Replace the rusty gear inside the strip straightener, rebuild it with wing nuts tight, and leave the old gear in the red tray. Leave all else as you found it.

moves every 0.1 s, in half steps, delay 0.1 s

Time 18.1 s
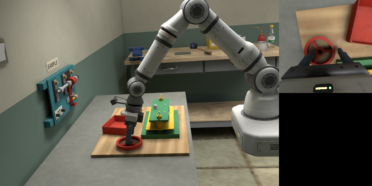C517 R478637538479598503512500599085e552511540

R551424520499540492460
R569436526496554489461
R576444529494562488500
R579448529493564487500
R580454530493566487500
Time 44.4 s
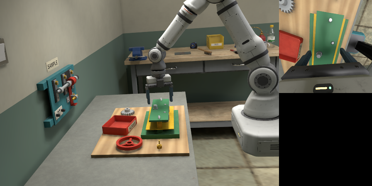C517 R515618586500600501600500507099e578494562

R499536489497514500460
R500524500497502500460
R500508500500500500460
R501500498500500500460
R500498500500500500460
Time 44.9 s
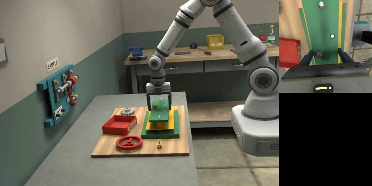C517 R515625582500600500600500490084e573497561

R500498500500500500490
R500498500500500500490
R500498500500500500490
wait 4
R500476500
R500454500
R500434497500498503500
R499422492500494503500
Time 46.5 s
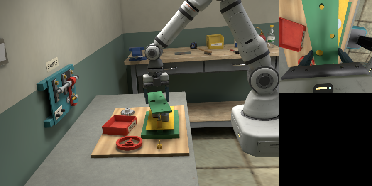C517 R511612569500600501599500514084e581492555

R476508407500454500500
R476506407499454502500
R478506409499454502500
R479510410500454500500
R478516411500456500500
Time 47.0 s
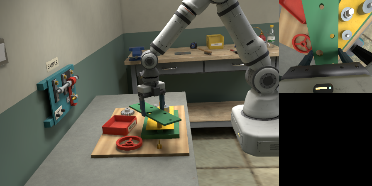C517 R505616545500600501584500554084e575494546

R478524411500456500500
R478528414499456502500
R480532415500456500500
R479534417500458500500
R479536417500458500500
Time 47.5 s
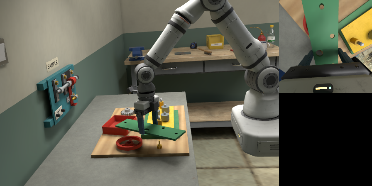C517 R499625523500600501555499583084e566500536

R479536417499458502500
R479538417499460502500
R481540421500462500500
R483546431500466500500
R487548446500472500500
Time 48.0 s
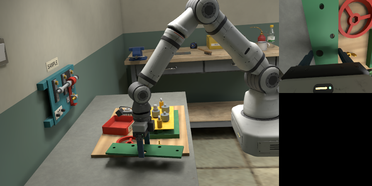C517 R493638501500600501521499598084e556511523

R493544467500482500500
R497534485500492500500
R499516494499498502500
R500510500499500502515
hold
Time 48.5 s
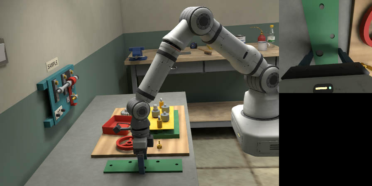C517 R492649495500600500510500600084e549519517

R502502501501500498500
hold
hold
hold
hold
R503474502500500500460
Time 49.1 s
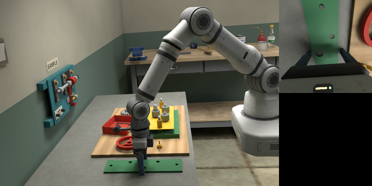C517 R492649495500600500510500600099e549520517

R505444509500500500460
R512426533500500500460
R523430561500500500465
R528440584
R534448593
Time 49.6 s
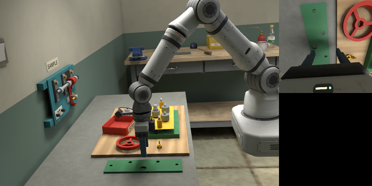C517 R495635504500600500510500600067e556510522

R537452595
R536452597
R536454597
R536456597
R537462598
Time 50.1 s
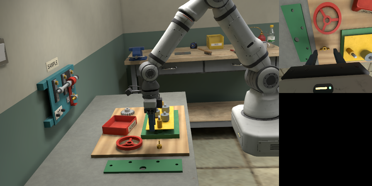C517 R505622529499600500510500600054e569498537

R539472602
R538484604
R537496605
R536506603
R535516594
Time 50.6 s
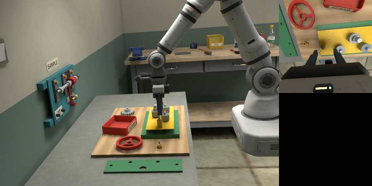C517 R515617555500600500510500600054e579492548

R525538568
R514556537
R504558514
R500546503
R500526500
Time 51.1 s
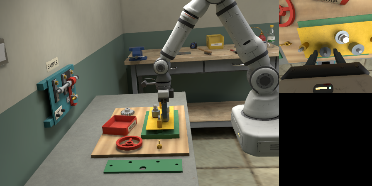C517 R519628568500600500510500600054e575495555

hold
hold
R500498500500500500460
R500500500500500500460
R500500500500500500460
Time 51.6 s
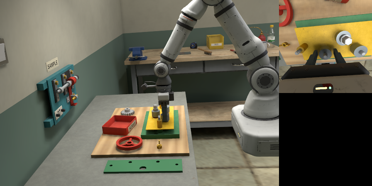C517 R519631568500600500509500600051e573496556

R500500500500500500460
R500500500500500500460
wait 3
R500476500
R500454500
R500440500
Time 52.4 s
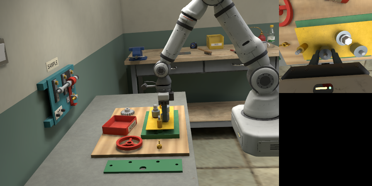C517 R519629568500600500509500600039e574496555

R500438497
R499442482
R502454458
R506478428
R506506405
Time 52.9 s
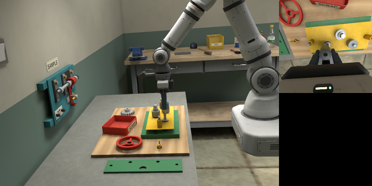C517 R519615564500600500510500600039e584490552

R505532397
R505550400
R505564410
R504574417
R504578424
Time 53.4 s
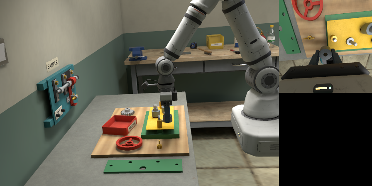C517 R521624539500600501510499600039e579492542

R505578432
R505568455
R502554478
R501532493
R501514498500500500514
